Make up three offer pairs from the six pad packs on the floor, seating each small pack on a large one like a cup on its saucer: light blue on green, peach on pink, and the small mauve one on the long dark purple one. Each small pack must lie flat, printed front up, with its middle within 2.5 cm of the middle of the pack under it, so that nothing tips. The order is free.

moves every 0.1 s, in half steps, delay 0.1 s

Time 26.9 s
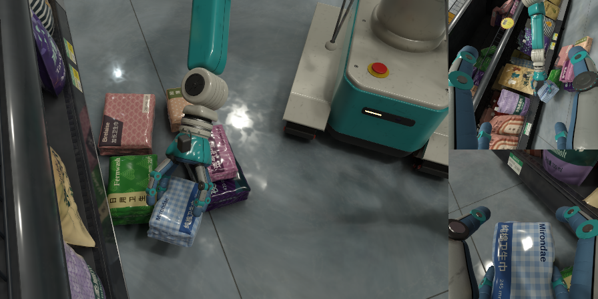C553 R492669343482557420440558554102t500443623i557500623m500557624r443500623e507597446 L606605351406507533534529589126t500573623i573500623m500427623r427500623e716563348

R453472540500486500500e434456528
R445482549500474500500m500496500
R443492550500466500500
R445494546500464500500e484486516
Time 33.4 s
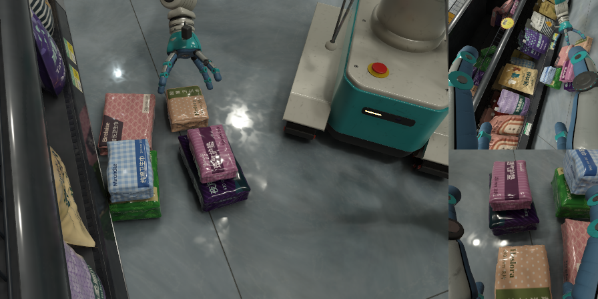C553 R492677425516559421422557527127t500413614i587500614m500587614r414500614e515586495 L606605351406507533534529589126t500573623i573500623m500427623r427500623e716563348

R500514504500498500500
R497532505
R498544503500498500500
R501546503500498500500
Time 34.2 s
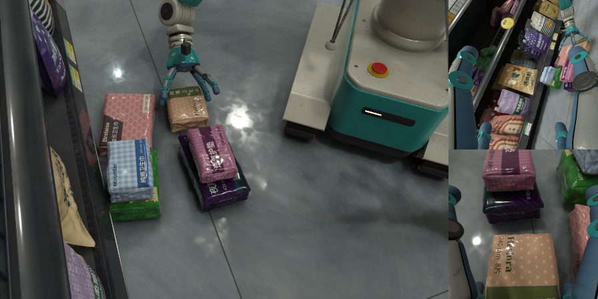C553 R492690426518559421422557525127t500413614i587500614m500587614r414500614e515594481 L606605351406507533534529589126t500573623i573500623m500427623r427500623e716563348

R502498501
hold
Rt500503503i495500504m500496503r503500503
Rt500511507i487500508m500489507r511500507
Rt500512508i487500508m500488508r512500508
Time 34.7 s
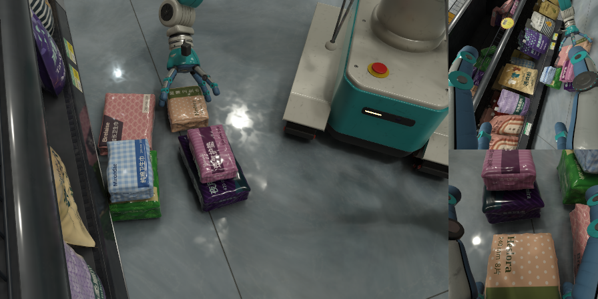C553 R492690426518559421422557525127t500414615i586500615m500586615r414500615e515594481 L606605351406507533534529589126t500573623i573500623m500427623r427500623e716563348

Rt500512506i486500506m500488507r513500507
Rt500509503i487500503m500488504r512500504
Rt500508501i489500501m500487502r512500502
Ri495500500m500494501r507500501
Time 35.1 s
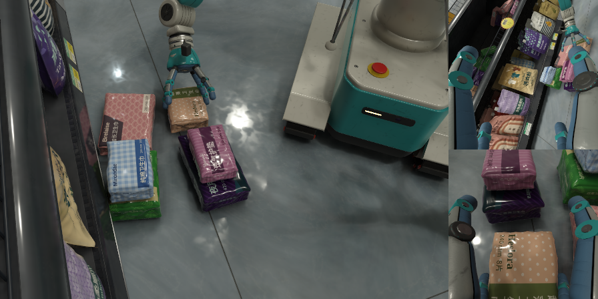C553 R492690426518559421422557525127t500428623i570500623m500573623r427500622e515594481 L606605351406507533534529589126t500573623i573500623m500427623r427500623e716563348

Rt500503500i497500500m500495500r506500500
Rt500502500m500495500r505500500
Rt500502500
Rt500503500
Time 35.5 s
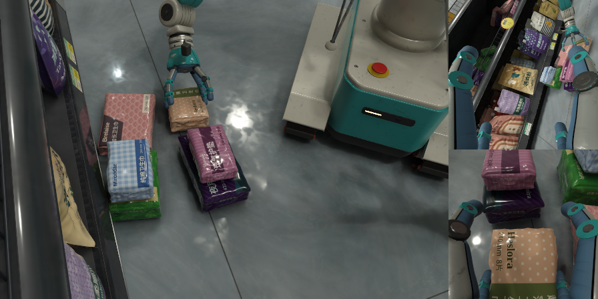C553 R492690426518559421422557525120t500434623i564500623m500567623r433500623e515594481 L606605351406507533534529589126t500573623i573500623m500427623r427500623e716563348

Rt500506501i489500501m500488502r512500502
Rt500502500i499500500m500497501r503500501
Rt500505501i491500501m500488502r513500502
Rt500498499i505500499m500501500r500500501
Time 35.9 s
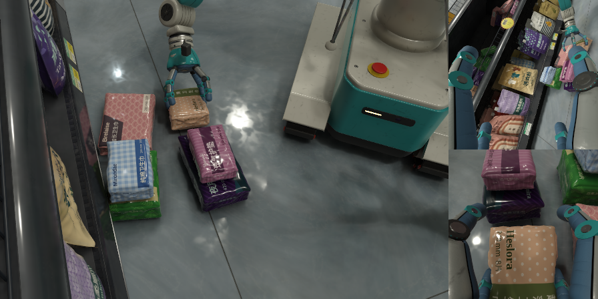C553 R492690426518559421422557525111t500439624i558500624m500562623r437500623e515594481 L606605351406507533534529589126t500573623i573500623m500427623r427500623e716563348

hold
Rr498500500
Rt500499500r501500500
R500496500m500498500
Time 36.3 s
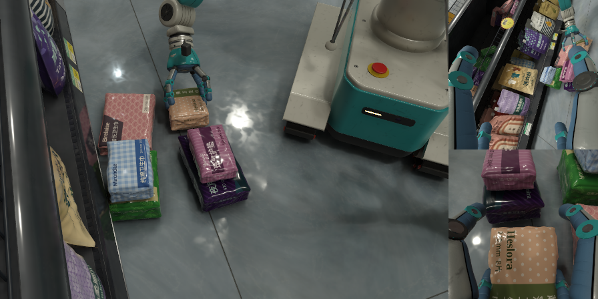C553 R492690426518559421422557525115t500437623i562500623m500565623r435500623e515594481 L606605351406507533534529589126t500573623i573500623m500427623r427500623e716563348

R500484500r503500500
R497470501m500497501
R492452498500502500500m500496501r504500500e490468552
R485438494500508500500
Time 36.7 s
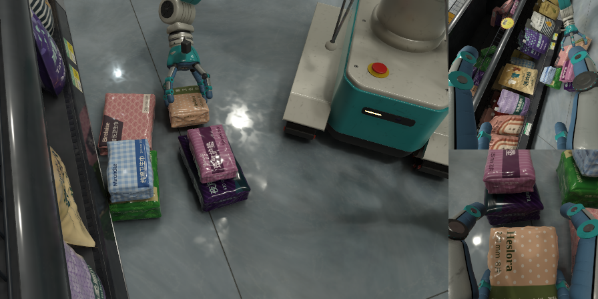C553 R492688426518559421422557525115t500437623i563500623m500565622r435500623e516593485 L606605351406507533534529589126t500573623i573500623m500427623r427500623e716563348

R471438490500512500500m500496501r504500501
R460448485498514499500m500496501r504500501
R472470488498510499500m500496501
R490488497m500495501
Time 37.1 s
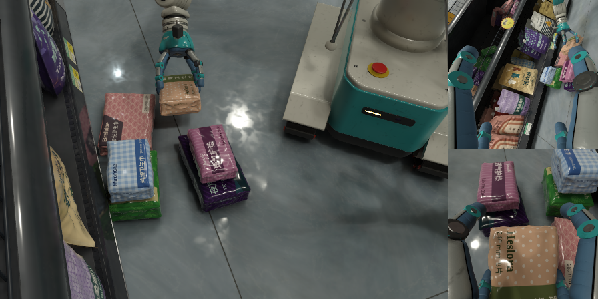C553 R486675424512559420424557531114t500437623i563500623m500564623r436500623e513585495 L606605351406507533534529589126t500573623i573500623m500427623r427500623e716563348

Rr504500501
Rr505500501
hold
hold
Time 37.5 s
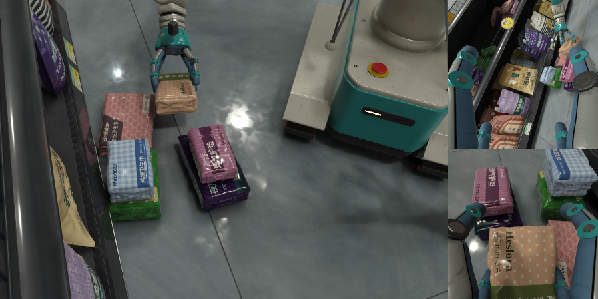C553 R484674424510559420425558533113t500437623i563500623m500563623r436500623e512584495 L606605351406507533534529589126t500573623i573500623m500427623r427500623e716563348

hold
hold
R475494492500506500500
R446490482500514500500
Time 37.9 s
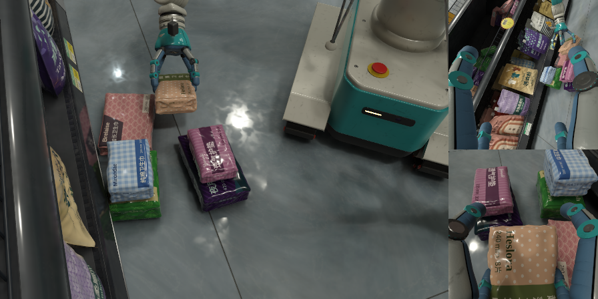C553 R484674424510559420425558533113t500437623i563500623m500563623r437500623e512584495 L606605351406507533534529589126t500573623i573500623m500427623r427500623e716563348

R423488473500520500500e484510472
R413488469500524500500r504500501
R415494470500526500500
R423500473501522503500
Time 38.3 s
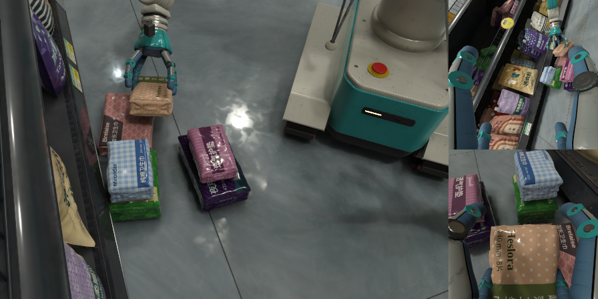C553 R471672420501559419429558541113t500437623i563500623m500563623r437500623e509586490 L606605351406507533534529589126t500573623i573500623m500427623r427500623e716563348

R442514480501516503500
R459524487500510500500r504500501
R480528495
R494522499
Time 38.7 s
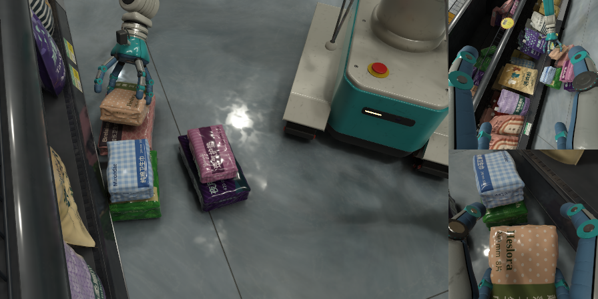C553 R455675414489559420436557551113t500437623i563500623m500563623r438500623e505590479 L606605351406507533534529589126t500573623i573500623m500427623r427500623e716563348

R500512500r503500501
hold
hold
hold
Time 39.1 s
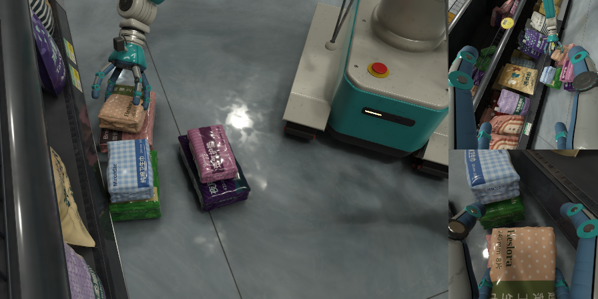C553 R454679414489559420436557551113t500437623i563500623m500563623r438500623e504592473 L606605351406507533534529589126t500573623i573500623m500427623r427500623e716563348

hold
R502498501m500497500
Rr503500500
hold
Rm500498501r502500500
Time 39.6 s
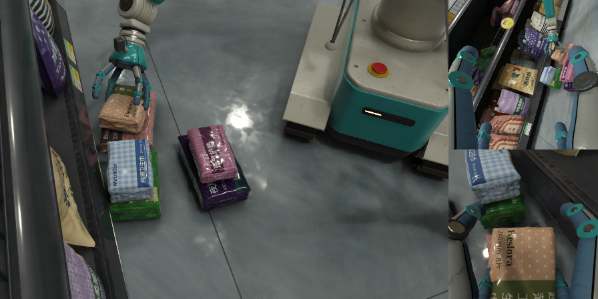C553 R455679414489559420436557551112t500437623i563500623m500562623r438500623e504592474 L606605351406507533534529589126t500573623i573500623m500427623r427500623e716563348

hold
hold
Ri501500500m500498501r501500501
Rt500491500i509500500m500507501r492500501
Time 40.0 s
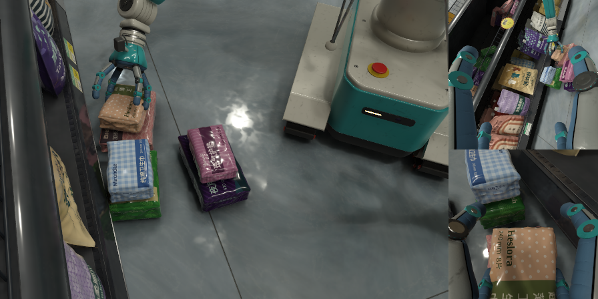C553 R455679414489559420436557551113t500437623i563500623m500563623r437500623e504592474 L606605351406507533534529589126t500573623i573500623m500427623r427500623e716563348

Rt500483496i517500496m500518496r481500496
Rt500482493i520500492m500524490r475500489
Rt500486493i514500493m500521488r479500488
Rm500511493r486500490
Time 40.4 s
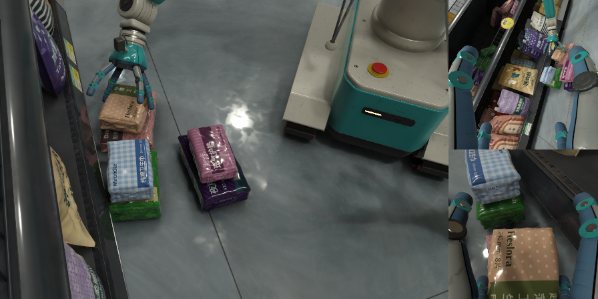C553 R455679414489559420436557551127t500422620i577500620m500579620r421500620e504592474 L606605351406507533534529589126t500573623i573500623m500427623r427500623e716563348

R500496500t500497498m500501498r499500498
Rm500496501r504500502
Rm500496502r506500503
hold
